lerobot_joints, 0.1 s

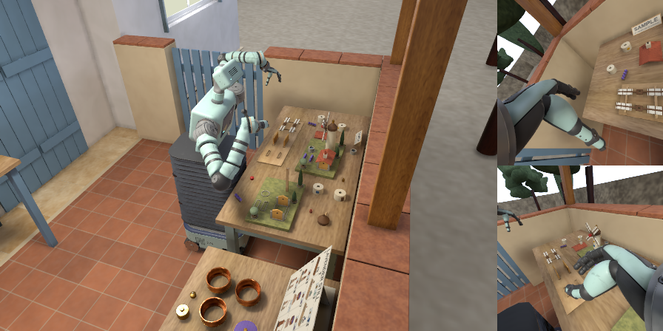R joints 52 62 4 133 139 -91 90, 351 -120 306, -45 65 -62, 84 53 -6, 30, tips 13 18 104, 20 61 106, 5 60 105. L joints 97 147 -53 141 132 -104 100, 290 432 302, 0 0 -100, -71 -71 0, 81, tips 13 10 103, 18 -89 104, 3 -90 105. Torso joints 161. Base. Camera 797 -1606 1231, -26 75 -60, 95 30 -4
{"right_j1.pos": 52.0, "right_j2.pos": 62.3, "right_j3.pos": 4.3, "right_j4.pos": 133.1, "right_j5.pos": 138.5, "right_j6.pos": -90.9, "right_j7.pos": 89.8, "right_grip.pos": 37, "right_thumb_x.pos": 13.0, "right_thumb_y.pos": 18.3, "right_thumb_z.pos": 104.1, "right_index_x.pos": 19.7, "right_index_y.pos": 61.0, "right_index_z.pos": 105.9, "right_middle_x.pos": 5.1, "right_middle_y.pos": 60.5, "right_middle_z.pos": 105.3, "left_j1.pos": 96.8, "left_j2.pos": 147.1, "left_j3.pos": -52.7, "left_j4.pos": 141.5, "left_j5.pos": 132.4, "left_j6.pos": -103.7, "left_j7.pos": 100.3, "left_grip.pos": 100, "left_thumb_x.pos": 12.8, "left_thumb_y.pos": 10.3, "left_thumb_z.pos": 103.3, "left_index_x.pos": 17.8, "left_index_y.pos": -89.1, "left_index_z.pos": 104.2, "left_middle_x.pos": 3.4, "left_middle_y.pos": -89.6, "left_middle_z.pos": 105.2, "t1.pos": 161.0, "forward.pos": 0.0, "left.pos": 0.0, "turn_left.pos": 0.0}

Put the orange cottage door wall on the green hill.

{"right_j1.pos": 67.2, "right_j2.pos": 57.4, "right_j3.pos": -11.9, "right_j4.pos": 131.8, "right_j5.pos": 134.2, "right_j6.pos": -89.4, "right_j7.pos": 99.1, "right_grip.pos": 38, "right_thumb_x.pos": 12.2, "right_thumb_y.pos": 17.6, "right_thumb_z.pos": 103.9, "right_index_x.pos": 19.7, "right_index_y.pos": 60.9, "right_index_z.pos": 105.9, "right_middle_x.pos": 5.1, "right_middle_y.pos": 60.4, "right_middle_z.pos": 105.9, "left_j1.pos": 96.9, "left_j2.pos": 147.2, "left_j3.pos": -52.8, "left_j4.pos": 141.4, "left_j5.pos": 132.5, "left_j6.pos": -103.7, "left_j7.pos": 100.2, "left_grip.pos": 100, "left_thumb_x.pos": 12.8, "left_thumb_y.pos": 10.3, "left_thumb_z.pos": 103.3, "left_index_x.pos": 17.8, "left_index_y.pos": -89.1, "left_index_z.pos": 104.2, "left_middle_x.pos": 3.4, "left_middle_y.pos": -89.6, "left_middle_z.pos": 105.2, "t1.pos": 160.9, "forward.pos": 0.0, "left.pos": 0.0, "turn_left.pos": 0.0}
